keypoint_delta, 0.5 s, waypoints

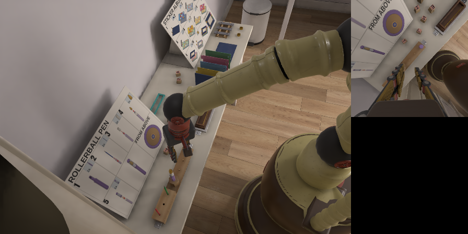R -79 822 396, -9 100 1, 93 8 36, 32. Camera 997, -9 83 56, 99 11 0

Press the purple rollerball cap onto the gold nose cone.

R544526536503497476437491538
